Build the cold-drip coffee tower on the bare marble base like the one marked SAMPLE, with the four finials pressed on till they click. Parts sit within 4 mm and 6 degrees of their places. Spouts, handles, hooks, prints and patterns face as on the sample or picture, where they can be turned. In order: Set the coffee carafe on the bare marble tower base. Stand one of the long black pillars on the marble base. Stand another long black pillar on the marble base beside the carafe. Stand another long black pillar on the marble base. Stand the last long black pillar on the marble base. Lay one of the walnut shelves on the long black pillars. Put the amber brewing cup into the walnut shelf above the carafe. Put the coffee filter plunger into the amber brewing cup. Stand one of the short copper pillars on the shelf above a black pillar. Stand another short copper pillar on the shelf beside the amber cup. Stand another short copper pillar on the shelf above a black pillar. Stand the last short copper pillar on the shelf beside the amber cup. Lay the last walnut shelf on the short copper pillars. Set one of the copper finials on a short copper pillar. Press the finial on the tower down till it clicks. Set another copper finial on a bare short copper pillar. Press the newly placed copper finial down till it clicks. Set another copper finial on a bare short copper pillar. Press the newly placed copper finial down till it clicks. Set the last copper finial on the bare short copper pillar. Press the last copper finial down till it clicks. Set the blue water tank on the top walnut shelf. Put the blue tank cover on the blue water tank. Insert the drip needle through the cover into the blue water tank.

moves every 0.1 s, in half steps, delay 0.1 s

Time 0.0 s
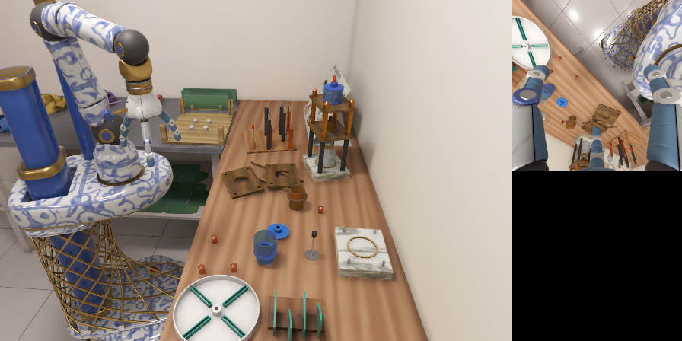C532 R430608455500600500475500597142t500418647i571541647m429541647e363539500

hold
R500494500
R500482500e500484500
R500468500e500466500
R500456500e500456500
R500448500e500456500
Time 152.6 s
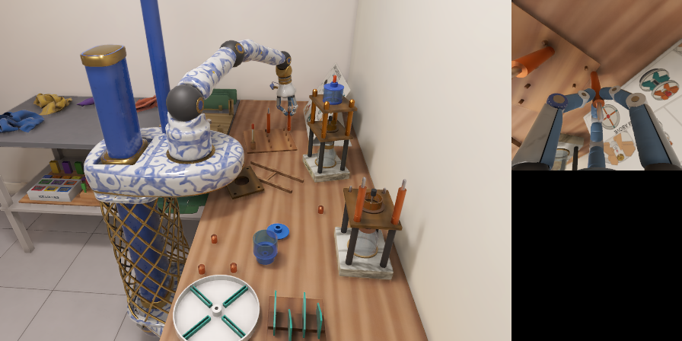C532 R535662643513599503597486521011t500489646i512506646m486508646e476580581

R493436483e475448494
R483422463500502500500
R473424437
R468432418500502500500
R464440407500504500500
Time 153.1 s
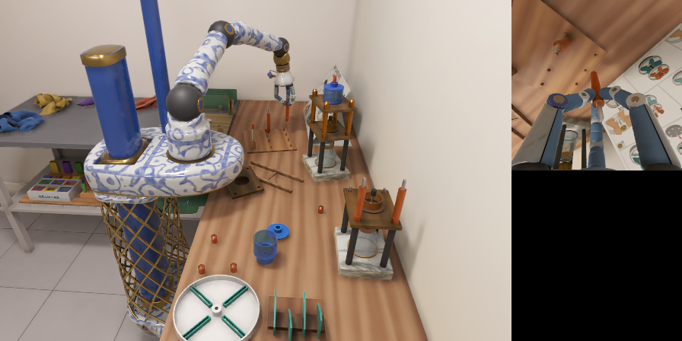C532 R530645631514599504597486521011t500489646i512506646m486508646e465557576

R464450402
R469454398
R473458397498504502500i482493490
R476460395e467436438
R482462392496504499500
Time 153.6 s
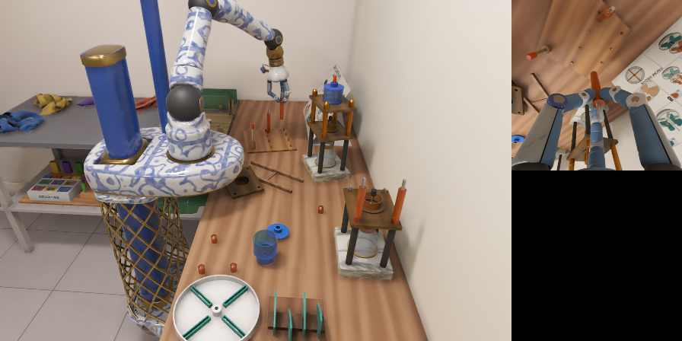C532 R521632601514599504597486518011t500489646i512507646m486508646e454534559

R486464391496504499500
R493468390498504502500
R499470389498504502500
R505470389498506502500
R511470388
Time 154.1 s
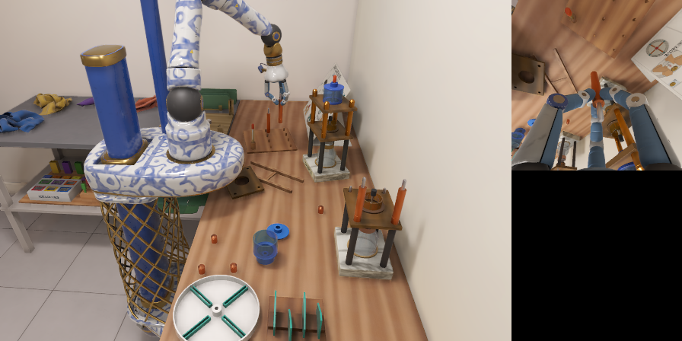C532 R520624575514599503598486515011t500489646i512507646m486508646e451521538

R517472387498504500500
R523474388498504500500
R529476389498504500500e505486438
R535476392496504501500e506490450
R540478395496504501500e510494463
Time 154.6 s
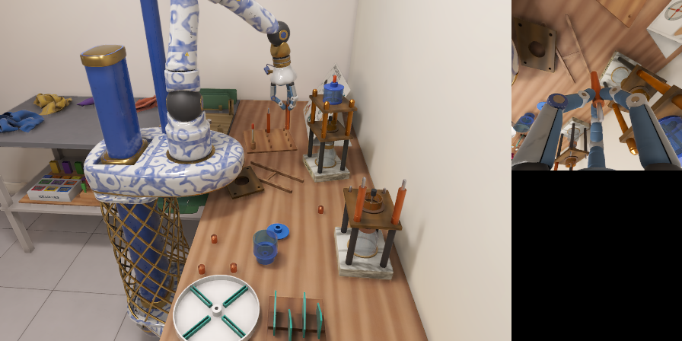C532 R526618546513599503598486512011t500489646i512507646m486508646e453515518

R547478394498506500500e511498479
R551480394e514502502
R554482399496504497500t500512494i482494490m519491489e523506524
R559482404496504499500e535512538
R561484404498504500500e551518540
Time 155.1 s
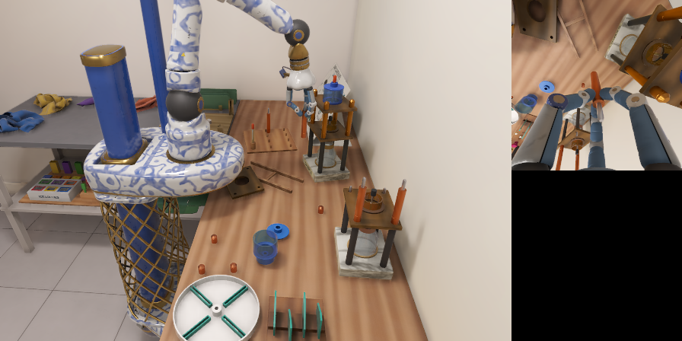C532 R540613519513599502599487508011t500489646i512507646m486508646e458516519

R563486404498504500500e564522534
R565486409e573524525
R568488411498504498500e581528514
R570490410e585534501
R568492411498504500500
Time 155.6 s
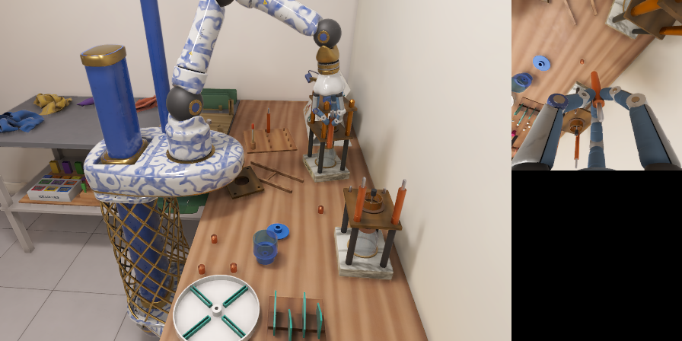C532 R558610494513599501599487505011t500489646i512507646m486508646e479524525

R568492411
R570494412498502498500
R568496413
R568496411500504498500
R566498411
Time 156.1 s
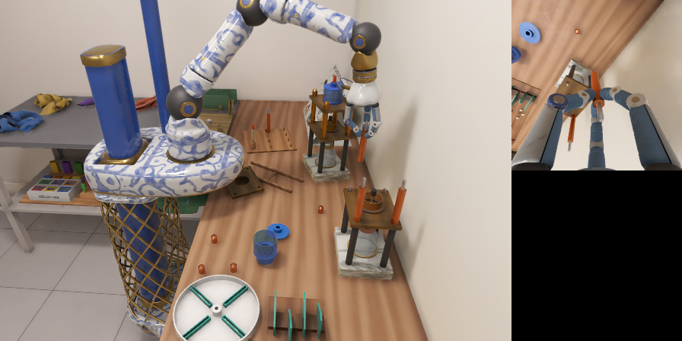C532 R579608468513599501599487502011t500489646i512507646m486508646e501537514

R560500410498502498500
R551504415498502498500t499512494m520491488e553562429
R537504431e540554439
R523504453
R510500473
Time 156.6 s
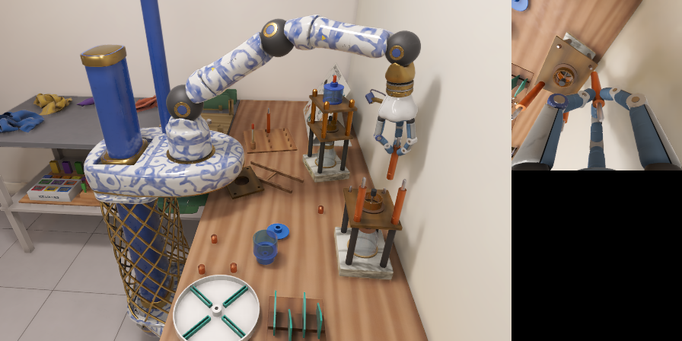C532 R589609450513599500599487501011t500489646i512507646m486508646e514552496

hold
hold
hold
hold
hold
R497500506498500502500
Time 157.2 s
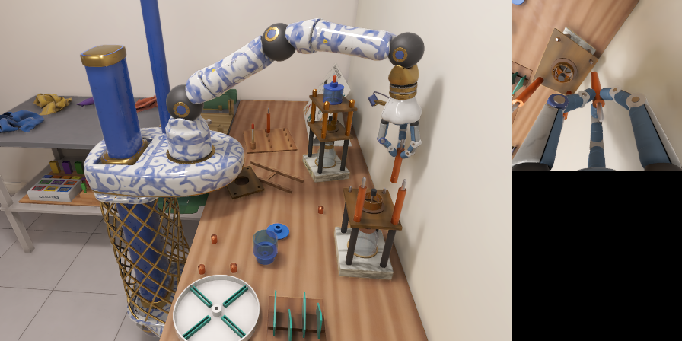C532 R589609449514599500599486501011t500489646i512507646m486508646e514552495

R493500509
R492500513498500502500
R492500513496500501500
R493500507
hold
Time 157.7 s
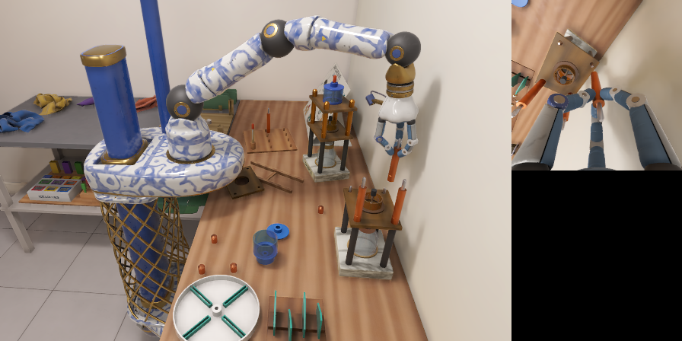C532 R588610452512599497599488501011t500489646i512507646m486508646e513550500

hold
hold
Rt499511494m521492488
R500498500
hold
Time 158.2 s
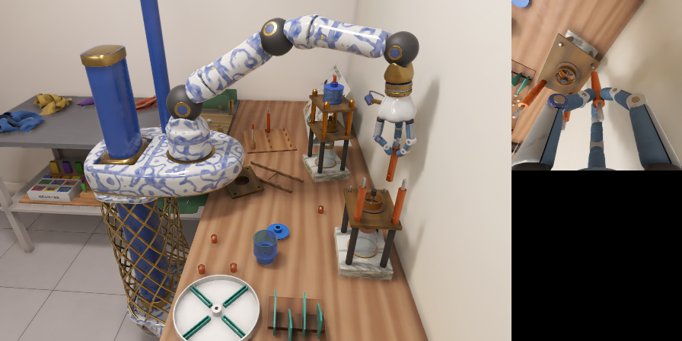C532 R587610451512599497599488501011t500489646i512507646m486508646e513550500

hold
R497510504
R495520505
R495526507
R497530506
R497526504500500502500
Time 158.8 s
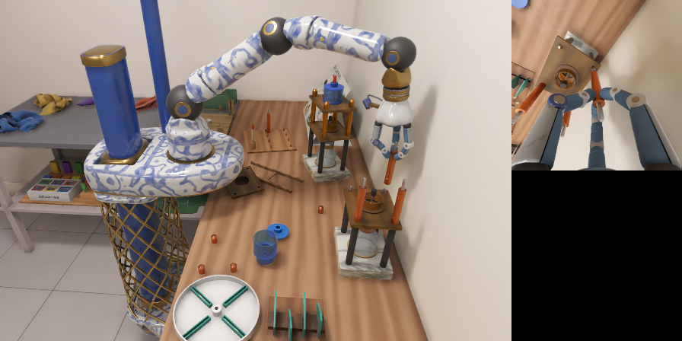C532 R587614453512599497599488501011t500489646i512507646m486508646e513549502

R498522502
R500520500
R500520500
R500522500
R500522500t499510495m521491487
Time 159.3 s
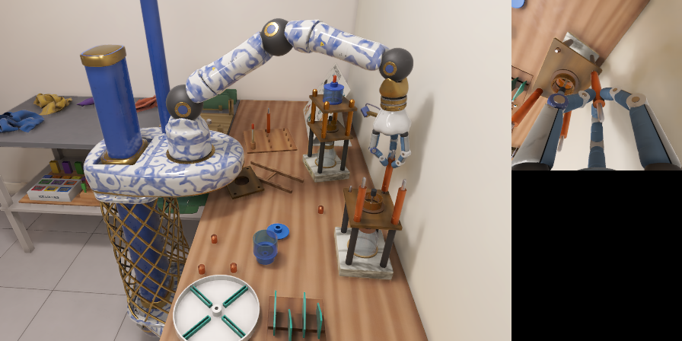C532 R586620453512599497599488501011t500490646i512508646m486509646e514551502

R500516500
R500510500
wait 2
Rt499505498i490497496m511495495
Rt500501500i499500500m501500500
Rt500499500i501500500m499500500
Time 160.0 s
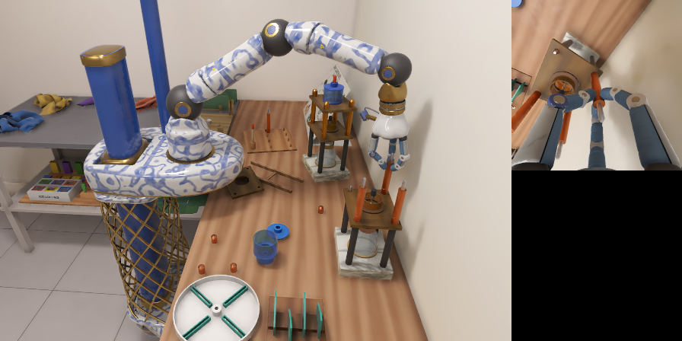C532 R586622453512599497599488501012t500489646i512508646m485509646e514551502

Rt500498500i501501500m499500500
Rt500498499i501501499m499501499
Rt500497500i502502500m499501500
Rt500490500i507504500m493504500
Rt500490501
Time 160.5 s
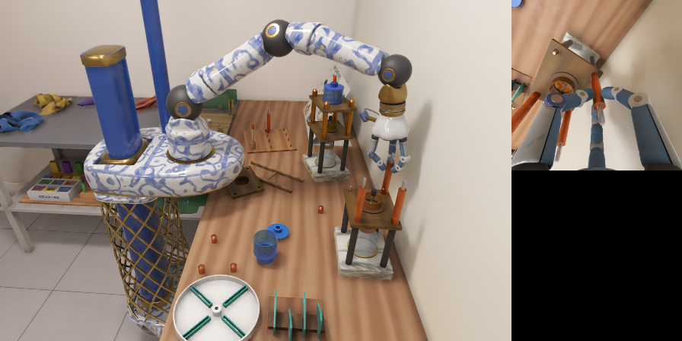C532 R586622453511599497599489501022t500484646i516510646m482511646e514551503

Rm496502501
Rm500500501
Rt500499500m502499500
hold
Rm501499500
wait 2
R500486500
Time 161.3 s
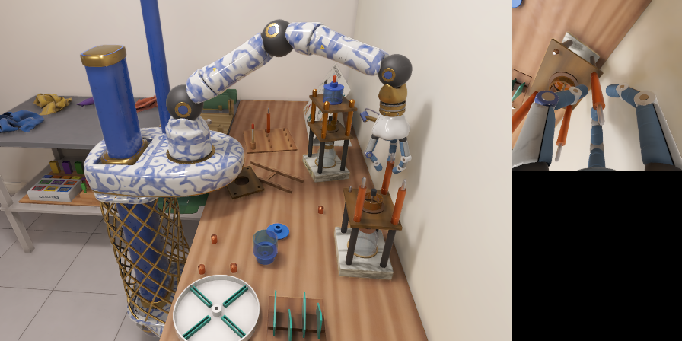C532 R586622453511599497599489501032t500476646i521512646m479512647e514551503

R500470500
R500448500
R498432502
R486434512e484476510
R471450528e473466530
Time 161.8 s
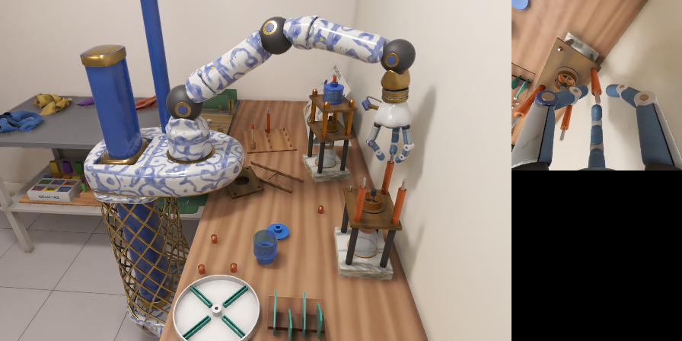C532 R586610453512599497599488501032t500476646i521512646m479512647e511547502

R452470551e455448554
R433488569502502500500e437438567
R425500580
R426508584
R430514586499500504500
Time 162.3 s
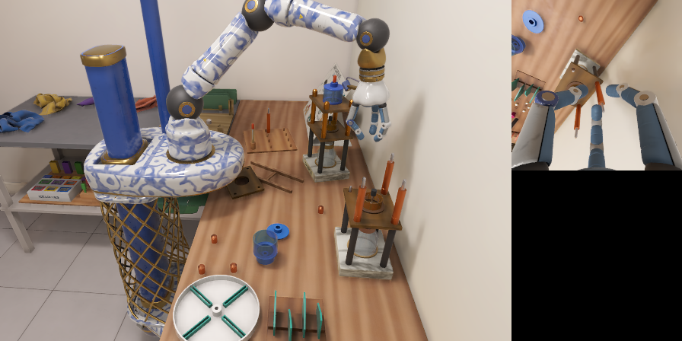C532 R569606472512599498599488501032t500476646i521512646m479512647e494532518

R433518591
R437520592501502504500
R439522592
R443522593e436478525
R447524597501500504500
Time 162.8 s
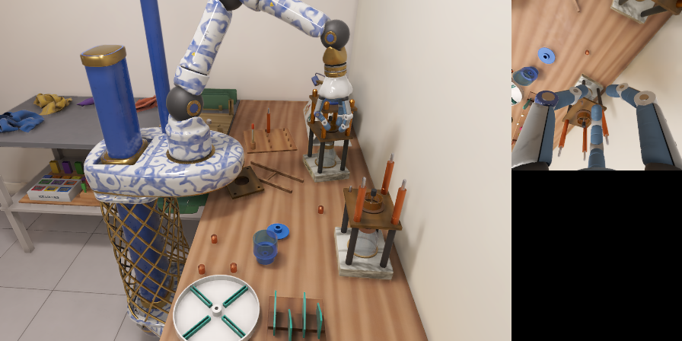C532 R552612497510599497599490500032t500476646i521512646m479512647e474522526

R451524598
R453524598
R455526598502502502500
R458526601503502505500
R460526603
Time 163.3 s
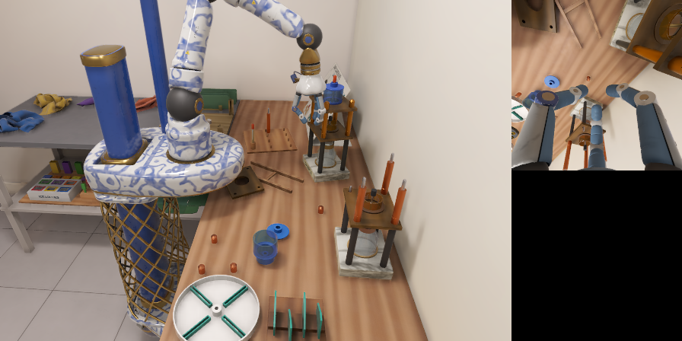C532 R540618520508600498600492499032t500476646i521512646m479512647e462519530

R462526601e477506533
R464528602502500502500
R468528604
R472528605504500503500
R472526605503500505500
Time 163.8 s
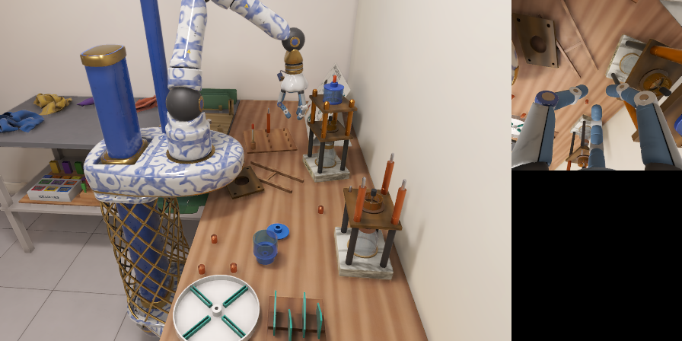C532 R530625548506600498600494499032t500476646i521512646m479512647e456522541

R474526607e490528555
R475528608502500502500e489532559
R477528608e492534555
R480526606504500503500e494536552
R479526608
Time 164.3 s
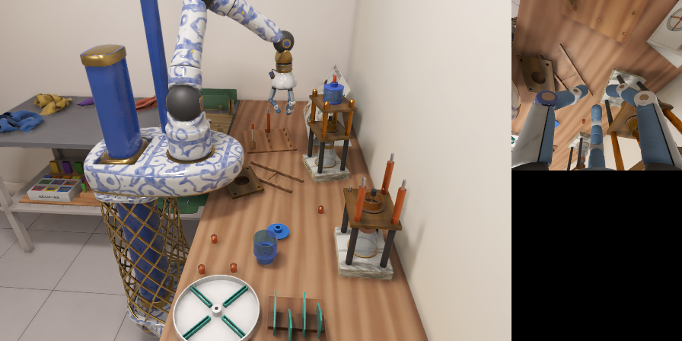C532 R523633576504600498600496498032t500476646i521512646m479512647e454531556

R479528608
R482526606502500502500
R484524607
R484524607504500503500e501554549
R482524606
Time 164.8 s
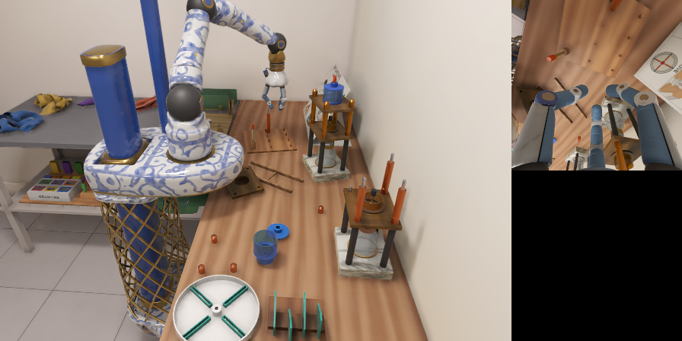C532 R518640606501600498600498498032t500476646i521512646m479512647e454545570

R479524608
R480522606
R479520600
R478516588504500503500
R482510564
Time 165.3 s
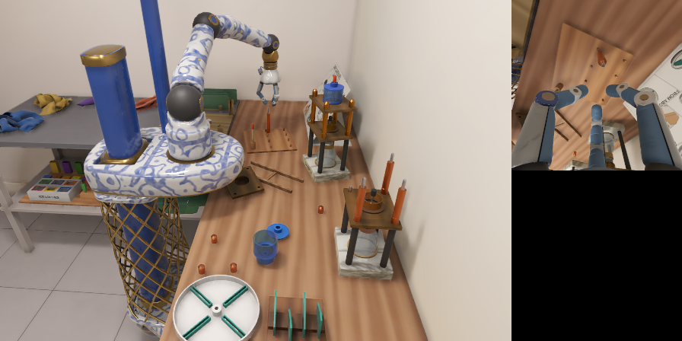C532 R511646633501600499600499497032t500476646i521512646m479512647e456561580

R490504539
R495500517
hold
hold
hold
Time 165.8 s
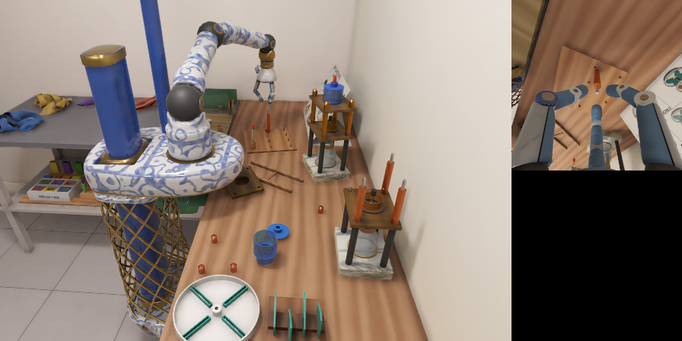C532 R509647641500600500600500497032t500476646i521512646m479512647e458564581

hold
hold
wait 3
R503510490
R506522485
R506536487e495514507
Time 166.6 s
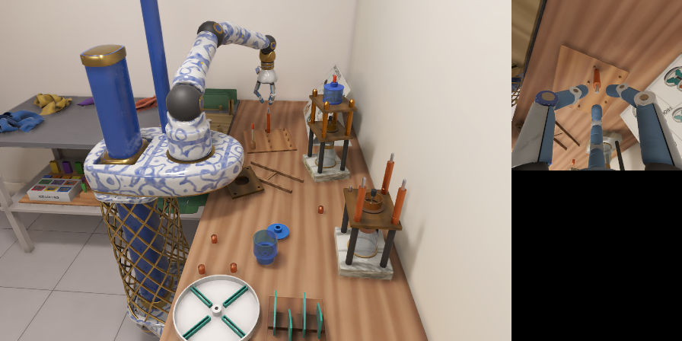C532 R510649639500600500600501497032t500476646i521512646m479512647e458564581

R505550491
R501558496
R500552498
R500540500
R500528500
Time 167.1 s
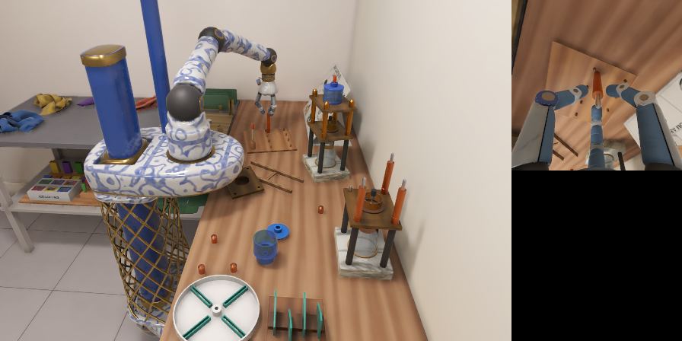C532 R510663638499600500600501497032t500476646i521512646m479512647e458570584

R500514498
hold
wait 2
R500500500t500502500i499499500m503499500
Rt500505500i497498500m505497500
hold
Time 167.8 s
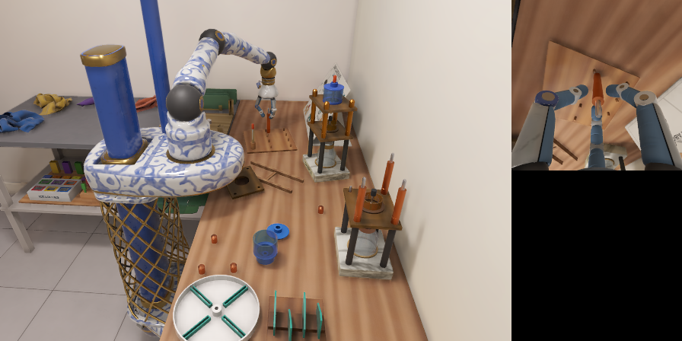C532 R510665638500600500600500497030t500478646i520512646m481511647e458571584

Rt500505500i497498500m505497500
Rt500505500i497498500m505497500
Rt500505500i497498500m505497500
Rt500505500i497498500m505497499
Rt500505500i496498500m505497499
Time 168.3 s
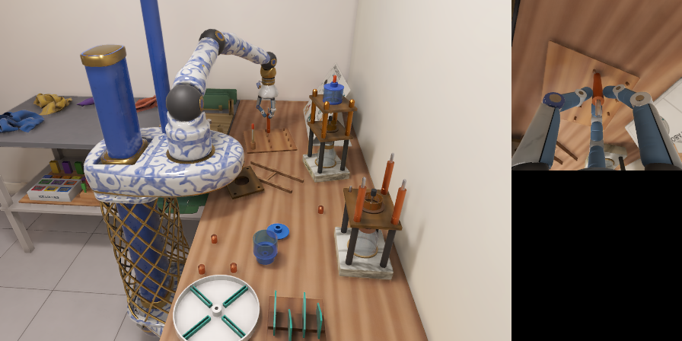C532 R510665638500600500600500497015t500486647i516509646m488507647e458571584

Rt500502499i497498499m504498498
Rt500507495i490494494m511493493
Rt500513492i483490489m518489488
Rt500515492i482490489m519489488
Rt500514493
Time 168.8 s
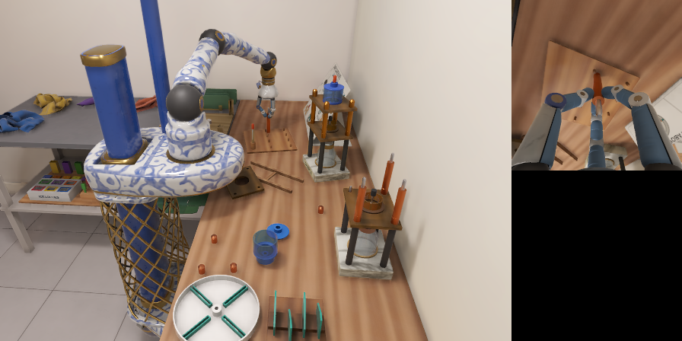C532 R510665638500600500600500497012t500487646i514508646m489506646e458571584

Rt500509496i488494494m512493493
hold
hold
R500486500t500510495i488493494
R500470498
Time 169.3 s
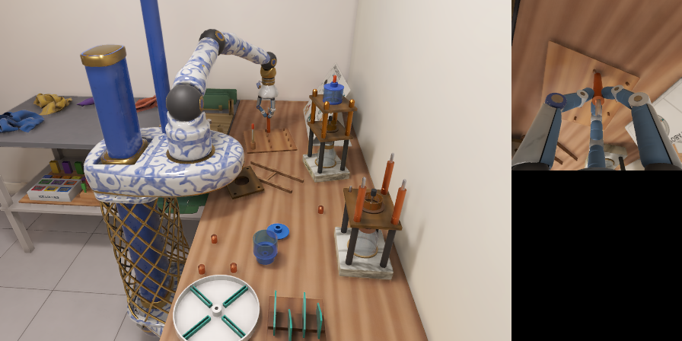C532 R510664638500600500600500497012t500487646i515508646m489506646e458571584

R502446490
R505428479
R513422455t500511494i486492492m514493492
R520424432498502500500t500513493i484491491m516492490e487434468
R525432417t500514493i483490490m518490489e487436464
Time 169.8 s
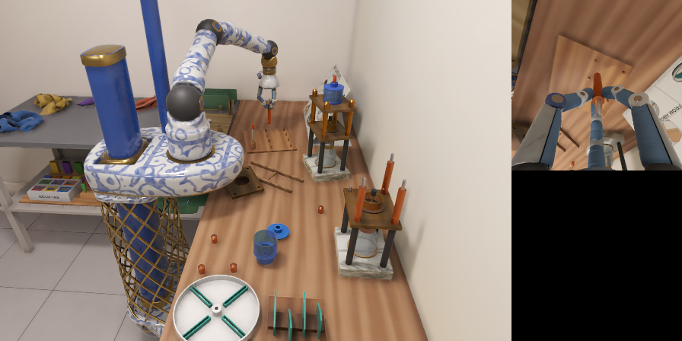C532 R512648631500600501600500497012t500487646i515508646m490506646e456557578

R528438409498502500500e492436458
R529446405i482490489e498440457
R529452403498502500500m517490489e501444456
R529456401e503448456
R529460401498502500500e505454454
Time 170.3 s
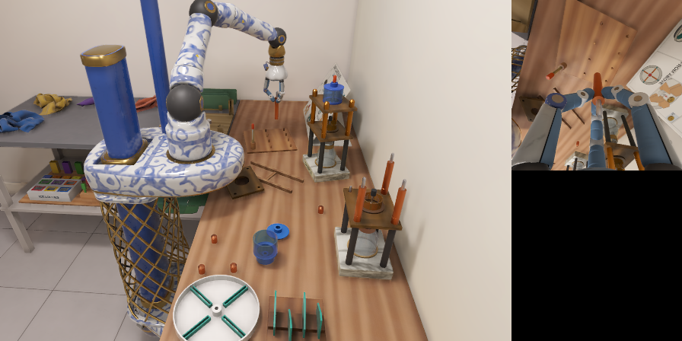C532 R519633607500600501600500496011t500487646i515508646m490506646e455540566

R532460400e509458453
R532462398498502502500e509462455
R530466397498504502500e511466455
R530468397e511468455
R532468398498502500500e513472455
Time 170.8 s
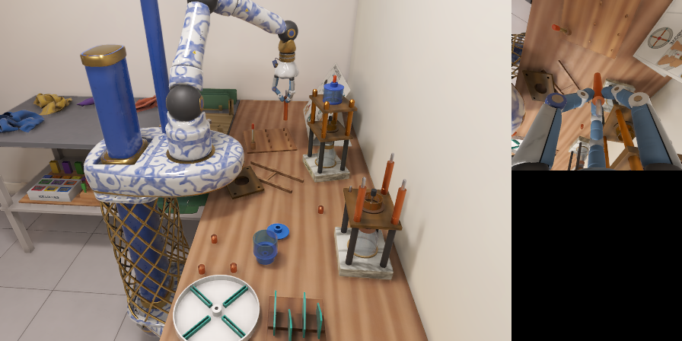C532 R527624580500600501600500494011t500487646i515508646m490506646e457529552

R532470396e513474455
R530472395500502500500e515478458
R530472395
R530474395498504500500
R530476395
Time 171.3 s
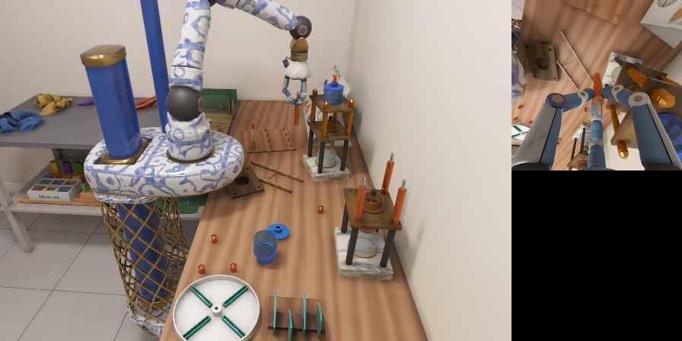C532 R536616552500600501600500493011t500487646i515508646m490506646e461523540

R530476397
R530478395498502500500e526498476
R530480395e529502482
R530480397498502502500
R530482397
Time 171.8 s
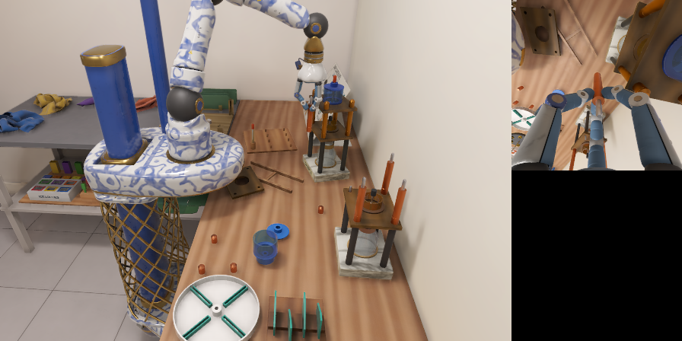C532 R545610521500600501600501490011t500487646i515508646m490506646e469522533

R530484393498502500500
R530484395
R530486397498502500500e551516482
R530490395e558522480
R530492393498502500500e559524473
